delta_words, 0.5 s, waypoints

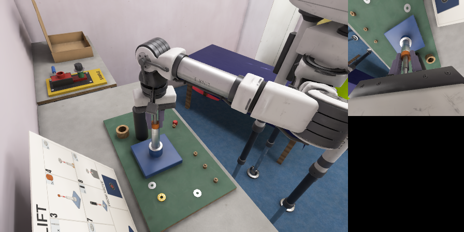R -39 430 440, -1 100 1, -97 0 -24, 23. Base. Camera 606, 3 67 74, 100 -4 0

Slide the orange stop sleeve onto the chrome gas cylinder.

R right 0 tipaway 0 open 15 B500500500
